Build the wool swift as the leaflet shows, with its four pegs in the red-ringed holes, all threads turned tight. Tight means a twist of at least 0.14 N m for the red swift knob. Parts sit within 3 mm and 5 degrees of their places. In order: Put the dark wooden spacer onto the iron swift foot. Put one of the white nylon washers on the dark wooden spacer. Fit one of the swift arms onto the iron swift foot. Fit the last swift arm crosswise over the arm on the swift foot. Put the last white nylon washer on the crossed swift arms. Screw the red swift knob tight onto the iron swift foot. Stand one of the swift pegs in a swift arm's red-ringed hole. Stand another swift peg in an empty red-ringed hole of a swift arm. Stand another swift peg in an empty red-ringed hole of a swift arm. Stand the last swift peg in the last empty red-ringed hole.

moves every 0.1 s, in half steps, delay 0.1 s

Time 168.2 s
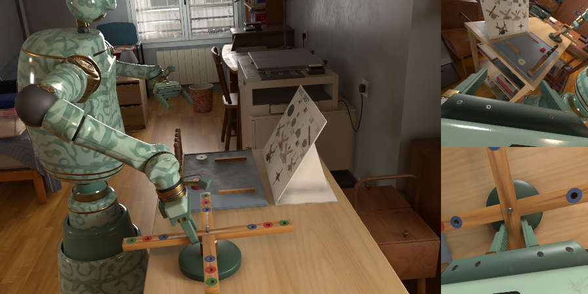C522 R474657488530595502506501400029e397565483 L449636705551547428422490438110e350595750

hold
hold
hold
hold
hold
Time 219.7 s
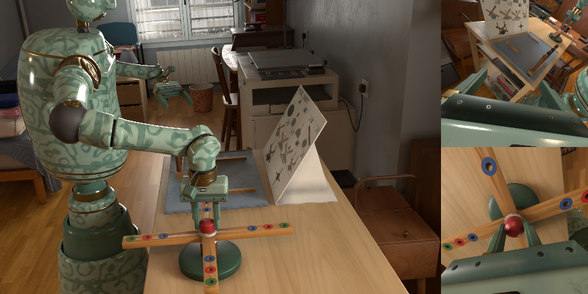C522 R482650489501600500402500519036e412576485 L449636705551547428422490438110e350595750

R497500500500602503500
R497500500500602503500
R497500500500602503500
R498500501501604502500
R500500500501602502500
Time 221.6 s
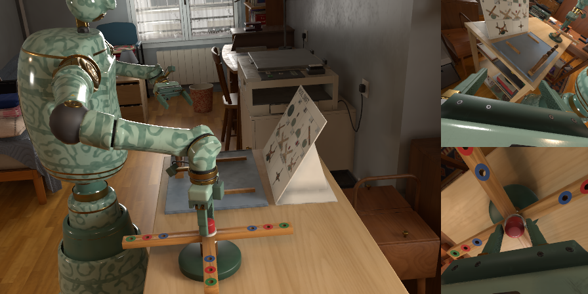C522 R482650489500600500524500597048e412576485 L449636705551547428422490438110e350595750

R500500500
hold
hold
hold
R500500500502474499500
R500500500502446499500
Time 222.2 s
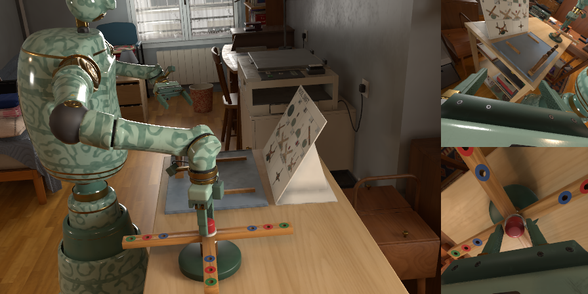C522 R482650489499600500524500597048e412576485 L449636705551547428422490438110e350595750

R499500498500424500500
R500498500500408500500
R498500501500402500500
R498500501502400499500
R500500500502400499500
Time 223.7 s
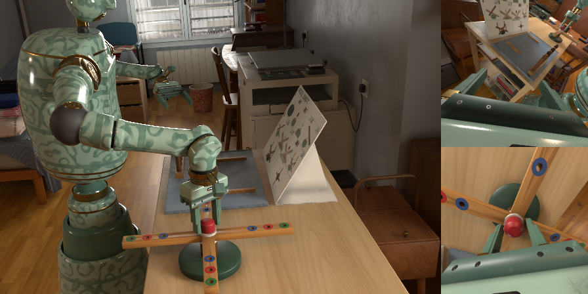C522 R482650489499600500426500433048e412577485 L449636705551547428422490438110e350595750

R498464501499476498500
R500434510498476497500
R501414524499470496497
R501418553498464494500
R499434577498462494500
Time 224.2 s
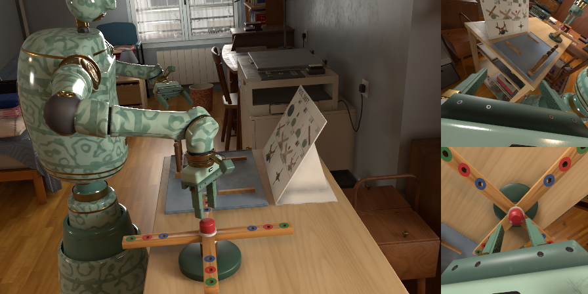C522 R482638491502600499450500413045e410569484 L449636705551547428422490438110e350595750

R499458597499462496500
R501478606499464496500
R502490610499464496500e532556508
R500492611501462494496e539560515
R496492612501462494500e542560518
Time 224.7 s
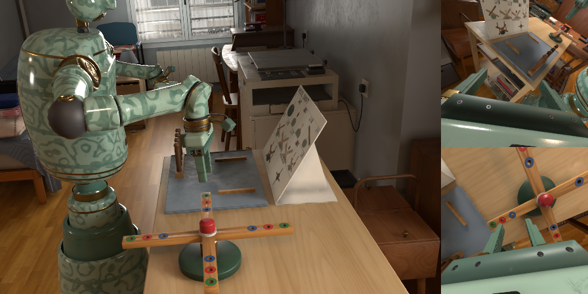C522 R482627516507600498483499401045e413575485 L449636705551547428422490438110e350595750

R489498610501462494500
R486500609501462494500
R484504609501464494500
R478506608504464495500
R472508608504462495497
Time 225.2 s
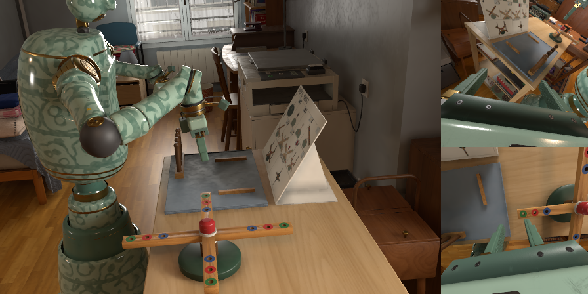C522 R480627546513599501519499402041e427589493 L449636705551547428422490438110e350595750

R465512605504462495500
R463516602504462495500
R459520600504462495500
R455522601504462495500e540552565
R453520600505464496500e538552572
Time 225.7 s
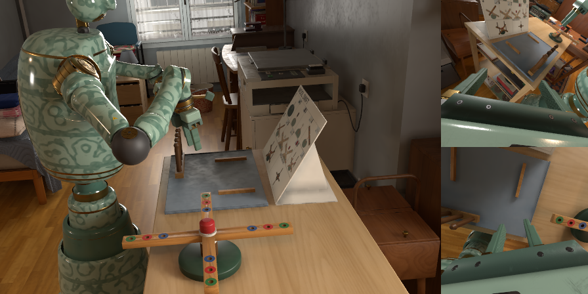C522 R471631575516598509552499414038e440601506 L449636705551547428422490438110e350595750

R453520600505464496500
R453522600505462496500
R454522597505462496500
R458520586508462497500e506550576
R464516574508462497500e495550565
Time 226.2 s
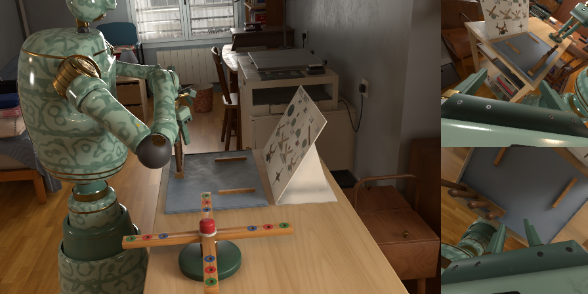C522 R459637602515597517578499437038e449613526 L449636705551547428422490438110e350595750

R474510551506464498500e487540545
R483504531506466498500
R491502515504478499500
R498500504502492499500
R500500500
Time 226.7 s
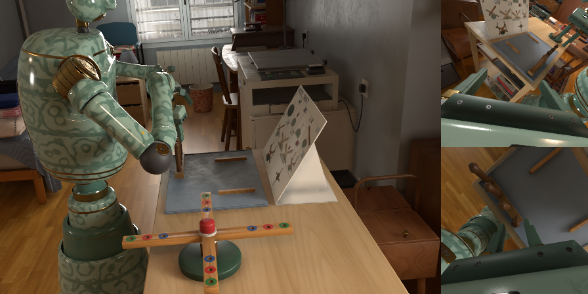C522 R453640614510596526593500464038e447623537 L449636705551547428422490438110e350595750

hold
hold
hold
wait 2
R500512497
R500526497501502502500
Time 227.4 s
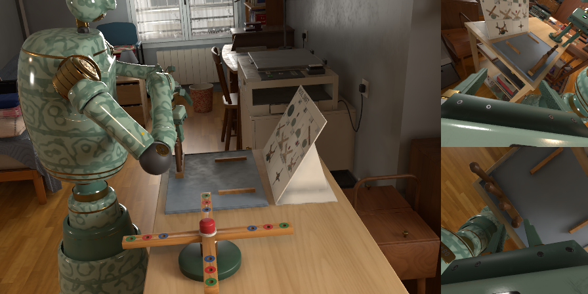C522 R453640614511596526593499464038e447623537 L449636705551547428422490438110e350595750

R502546499
R500562500e434554500
R500560500e433548502
R500548500e449534499
R500532500
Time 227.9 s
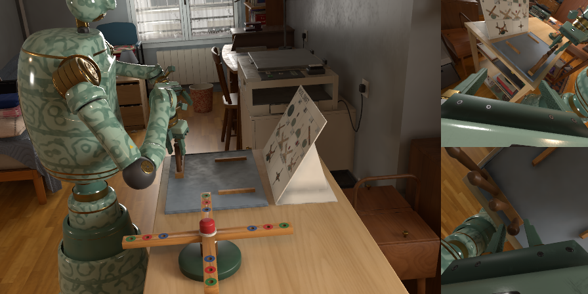C522 R453654614510596527593501464038e434633537 L449636705551547428422490438110e350595750

R497520500
R500508500
hold
hold
R500500500500500500461
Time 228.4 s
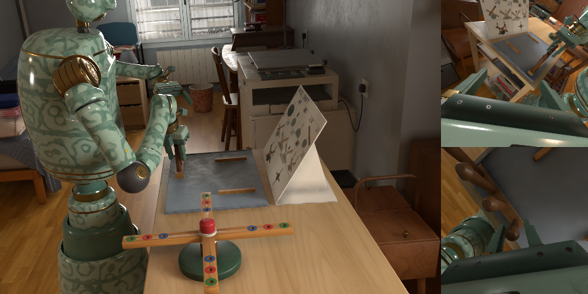C522 R453658614510596527593500464038e430636537 L449636705551547428422490438110e350595750

hold
hold
hold
R499496498
R499482498
R499462498
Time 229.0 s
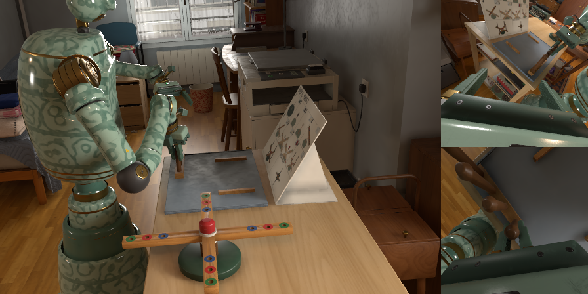C522 R453658614510596527593500464016e430636537 L449636705551547428422490438110e350595750

R504434495500502500500
R511416484500506500500
R530436454500518500500e543448461
R551468422501530502500e498466436
R562486406501536502500e475474423
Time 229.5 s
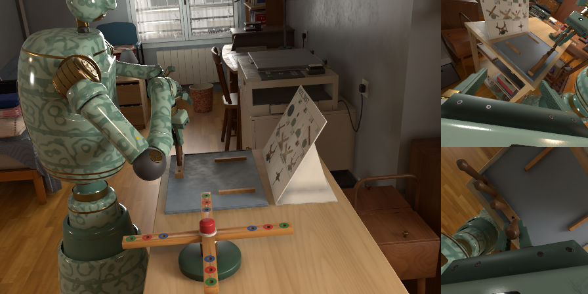C522 R456642610513596526591500458016e442625533 L449636705551547428422490438110e350595750

R563488405500536500500e471472427
R563490405497536500500e468472433
R565490404497536500500e469470441
R563490405499538498500e471472447
R562490404500538500500e473472452
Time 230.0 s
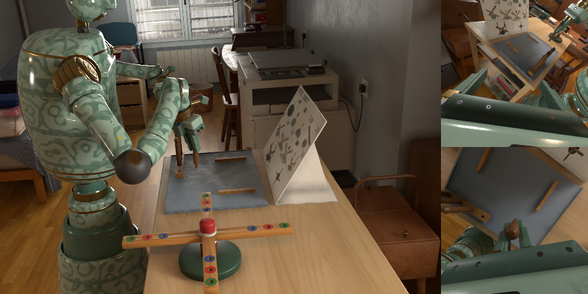C522 R474638581520596520569501428016e433616511 L449636705551547428422490438110e350595750

R559490403500536500500e475472458
R559488403499538498500e476474463
R556490403499538498500e479474470
R553490403499538498500e483476475
R551490402500538500500e488478479
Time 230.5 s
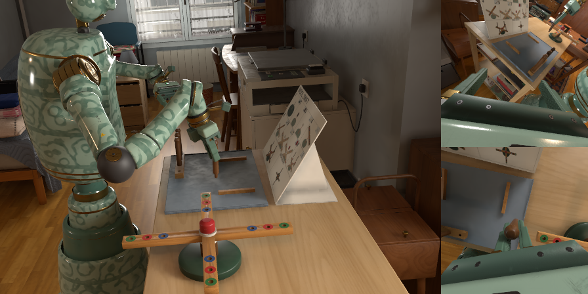C522 R489636558526596513543501410016e428610503 L449636705551547428422490438110e350595750

R549488403498538501500e492480483
R546488403497538500500e497480487
R545488404499538498500e500482490
R543490403499538498500e502486493
R542488404499538498500e508486497
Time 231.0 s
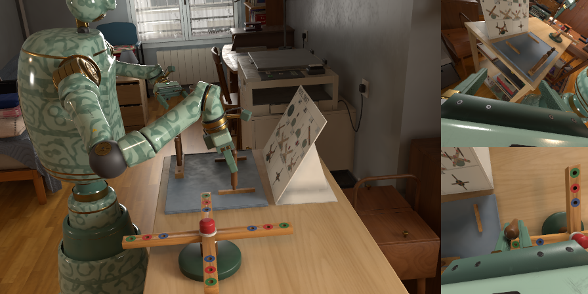C522 R503633529528596502505501400016e426604498 L449636705551547428422490438110e350595750

R540490405500538500500e513488500
R541488402500538500500e519488505
R539488404497538500500e525490509
R539490406497536500500
R534504420497532500500
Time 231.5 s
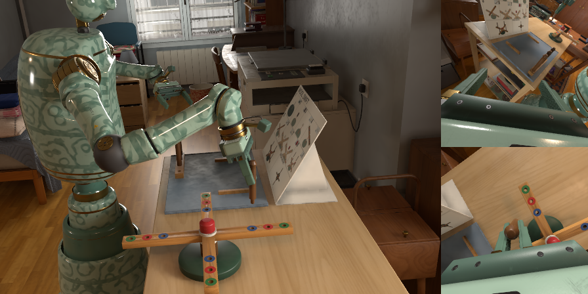C522 R513630502527596493470501405016e432601499 L449636705551547428422490438110e350595750

R526516439497526500500
R515524463497516500500
R506524488
R502516499
hold
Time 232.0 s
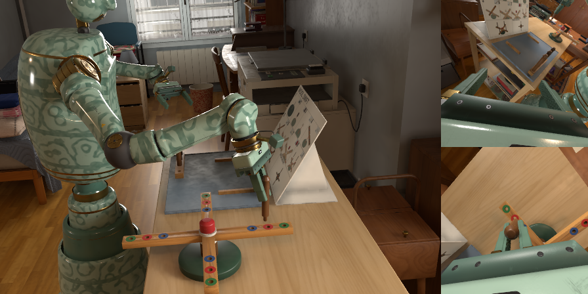C522 R518634491525596487455500411016e434601502 L449636705551547428422490438110e350595750

hold
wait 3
R500500503
hold
hold
hold
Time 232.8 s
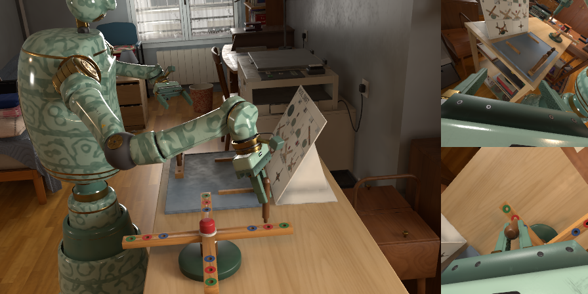C522 R518635491525596487456500410016e434602502 L449636705551547428422490438110e350595750

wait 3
R503500500500500497500
R503502500499500496500
R503504500498502494500
R503504500
R500508500499500498500
R500512500
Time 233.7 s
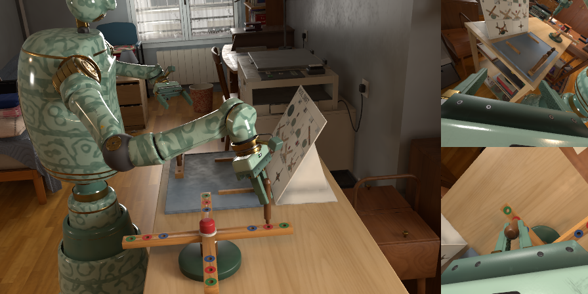C522 R519636491529595486455501411016e433603502 L449636705551547428422490438110e350595750

R503510500
R503506500
R497502500
R494502499
R497500500
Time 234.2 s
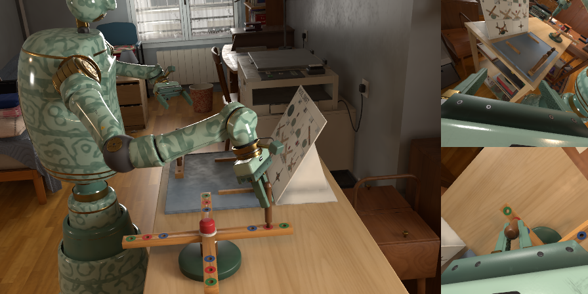C522 R519638491529595486455500411016e433603502 L449636705551547428422490438110e350595750

R503500500
R501502502
R496502501
R497500500
R504500499
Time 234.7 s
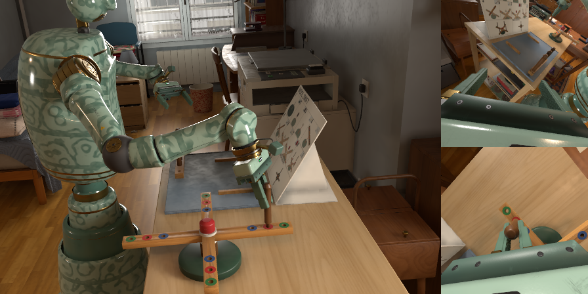C522 R519639491529595486455500411016e433604502 L449636705551547428422490438110e350595750

R503502500
R496502501
R497500500
R502500499
R502502499
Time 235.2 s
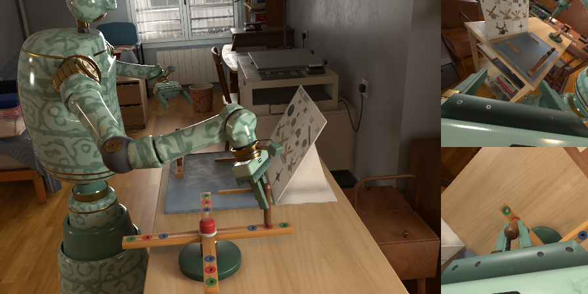C522 R519639491529595486455500411016e433604502 L449636705551547428422490438110e350595750

R500504500
R498504501
R498504501
hold
hold
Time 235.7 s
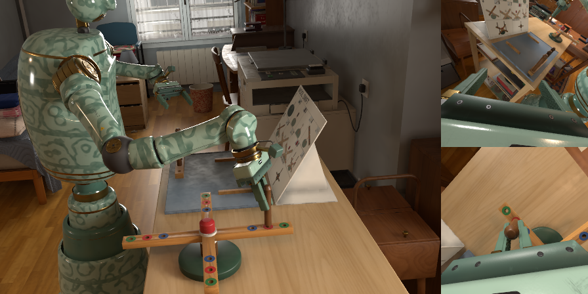C522 R519640491529595486455500411016e433604502 L449636705551547428422490438110e350595750

hold
R500502500
R500506500
R500506500
R500504500
R498502501
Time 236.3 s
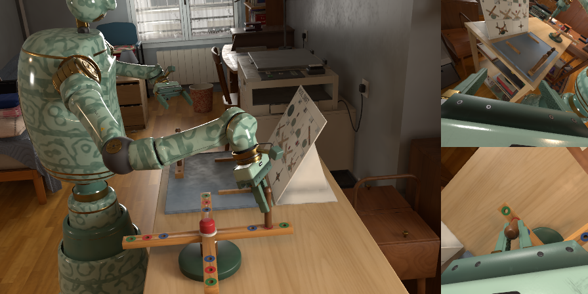C522 R519641491529595486455500411016e433604502 L449636705551547428422490438110e350595750

hold
hold
hold
R500498500500500500540
R500498500500500500540
R500500500500500500534
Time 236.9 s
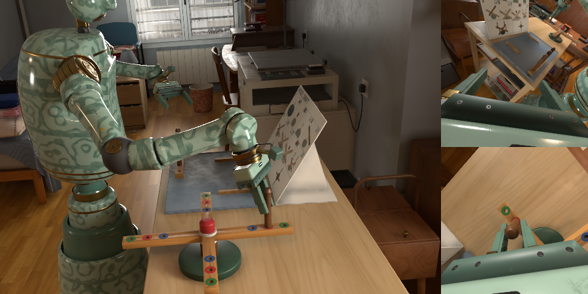C522 R519642491529595486455500411041e433605502 L449636705551547428422490438110e350595750

hold
hold
hold
hold
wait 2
R500482500
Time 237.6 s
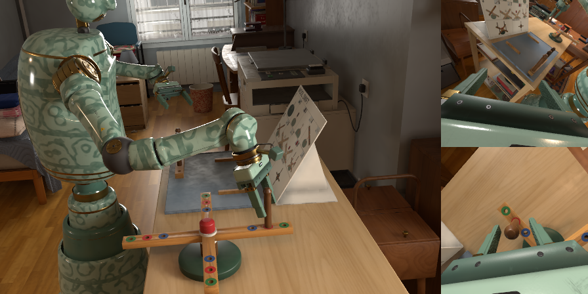C522 R519642491529595486455500411060e433605502 L449636705551547428422490438110e350595750

R500460500
R497430500
R496410505500498500497
R488408527500492500500
R479426554500486500500e501480492
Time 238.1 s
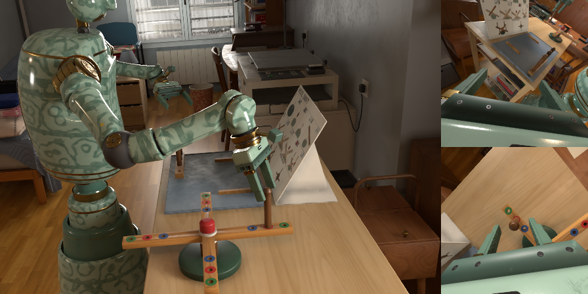C522 R519628492529595486456500410057e434599501 L449636705551547428422490438110e350595750

R467458579500480500500
R461486596500474500494
R458500606501470502500
R458504609501470502497
R457506607501470502500e497508502
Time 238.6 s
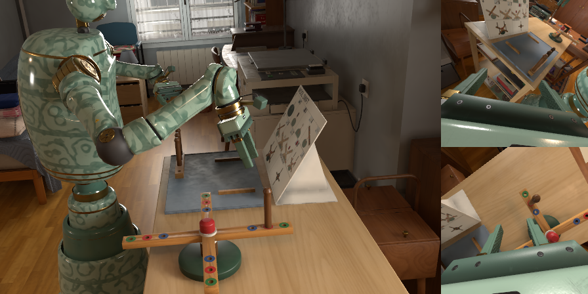C522 R510618516532594492477500403048e431597497 L449636705551547428422490438110e350595750

R457504607501470502496e503512508
R455506608501472502500e510510510
R454508607501472502496e515510513
R454510607503470500500e519514518
R451512604503470500500e521516524
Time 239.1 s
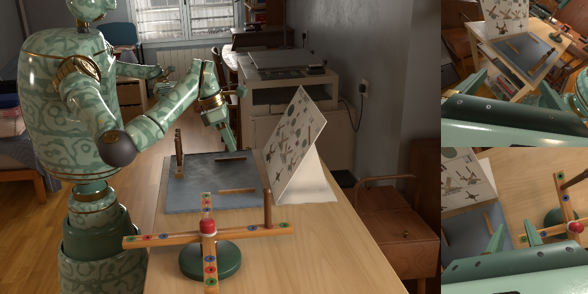C522 R498619544533595500503499400040e434599500 L449636705551547428422490438110e350595750

R449514603501472502500e527516528
R447516605501472502500e530520535
R446520603501472502500e532524541
R446522600501474502500e533526545
R444522597500474500500e534528550
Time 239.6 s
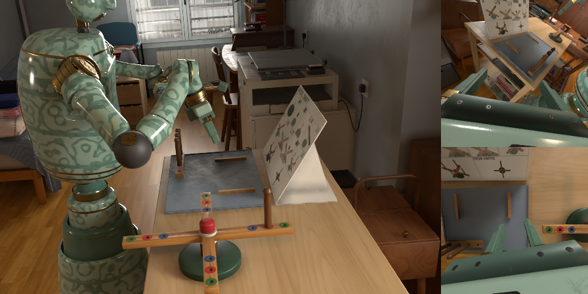C522 R486623569531595508526499403040e440604507 L449636705551547428422490438110e350595750

R443524595502474499500
R443526595503474500500
R443526593501474502500
R443526593500474500500e527532573
R442528591500474500500e525526574
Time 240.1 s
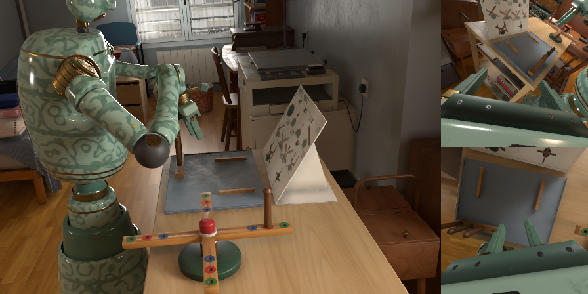C522 R472630595529595515548499412040e449611523 L449636705551547428422490438110e350595750

R440528592501474502500e523518576
R443526590501476502500e516522579
R449524581502478499500
R454520568502482499500
R467514549501486502500
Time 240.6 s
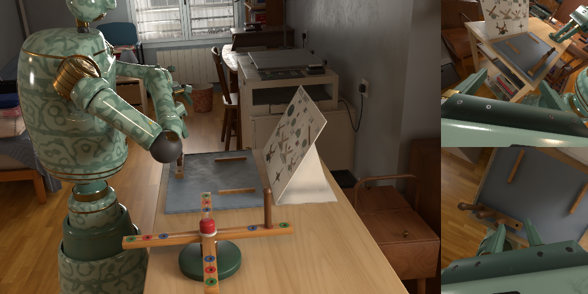C522 R456639621525595521568499427040e454618547 L449636705551547428422490438110e350595750

R481508530501492502500
hold
R497500502
hold
R500500500500498500500
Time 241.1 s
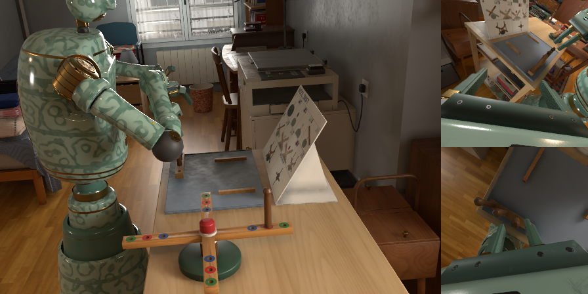C522 R452640627523595523572500430040e454620551 L449636705551547428422490438110e350595750

hold
R500498500500500500500
R499498498
hold
hold
hold
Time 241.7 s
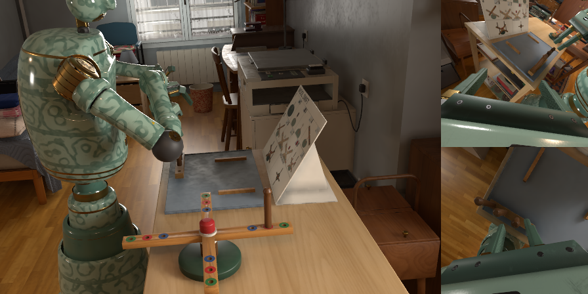C522 R452640627523595523572500431040e454620551 L449636705551547428422490438110e350595750

hold
R502500499
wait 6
R499512498
R499528498e469534496
R500548500
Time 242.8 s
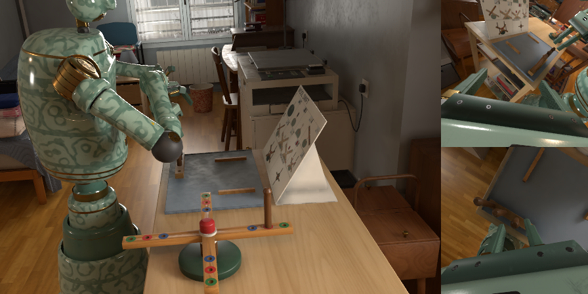C522 R452641627523595523572500431040e453621550 L449636705551547428422490438110e350595750

R500560500
R499558498
R499548498
R500532500e471520492
R498518501503500500500
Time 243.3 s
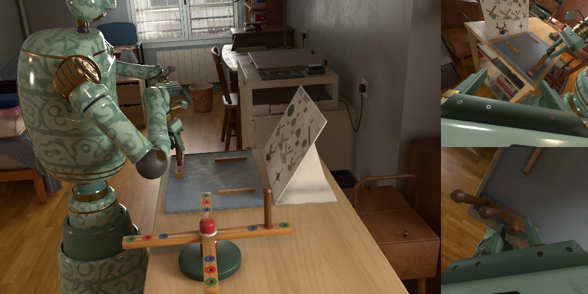C522 R452655626523595523572499431040e441632548 L449636705551547428422490438110e350595750

R498508501
hold
hold
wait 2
R500498500500500500460
hold
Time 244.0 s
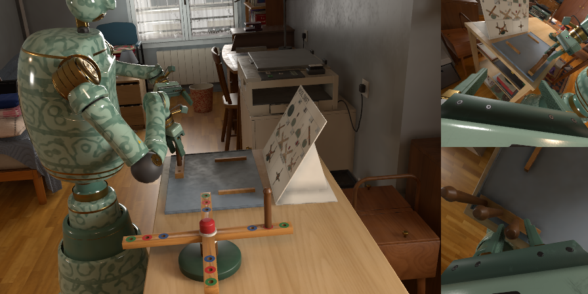C522 R452658627522594524572500431040e438633547 L449636705551547428422490438110e350595750

hold
hold
R500498500
R499484498
R500464497
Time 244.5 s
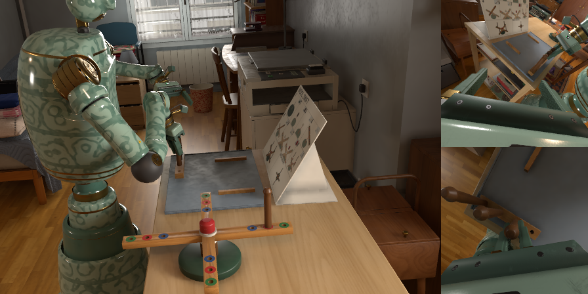C522 R452657627523594524572500431016e439633547 L449636705551547428422490438110e350595750

R502436496500502500500
R507416489498504501500
R525428460498512501500
R547450430498520501500e533450441
R556464413500526500500e508462423
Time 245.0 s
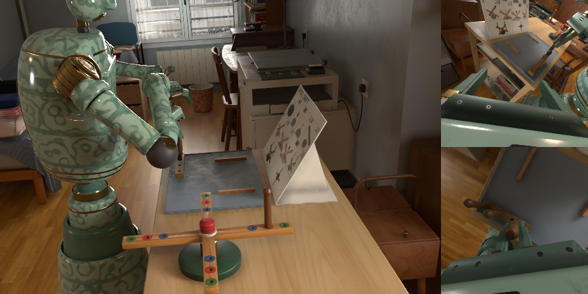C522 R456641621524595522567500426016e450623547 L449636705551547428422490438110e350595750

R560468411500526500500e500462419
R560470411499526498500e493462419
R558472409497528500500e485464423
R554474407498528501500
R549476403500528500500
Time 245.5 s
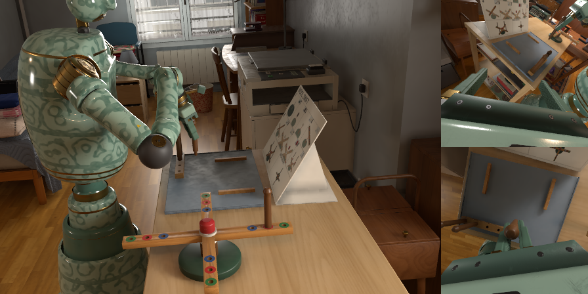C522 R472632597528595516547500412016e449613526 L449636705551547428422490438110e350595750

R542478401500528500500
R537480398499528498500e457470432
R530484395499528498500e450472435
R525486392500530500500e442468436
R518490390500530500500
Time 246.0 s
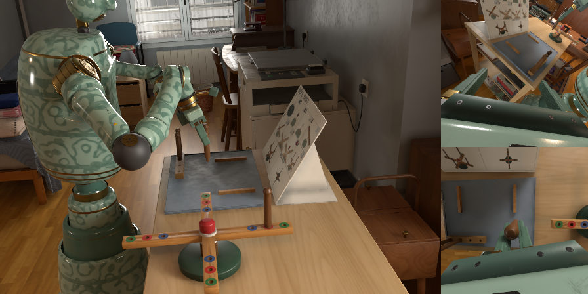C522 R482626566532594507520501402016e435602502 L449636705551547428422490438110e350595750

R511494390498530501500
R505496389498530501500
R501496390500530500500e424434445
R497496401500526500500
R496498414498522501500e443384463
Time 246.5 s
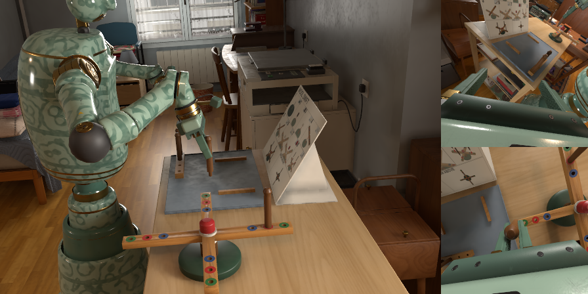C522 R484625537532595499493501400016e415585487 L449636705551547428422490438110e350595750

R498498423498520501500e454328477
R500496412500522500500e462322499
R500494396500526497500
R500492386500530497500
R498496387500530500500
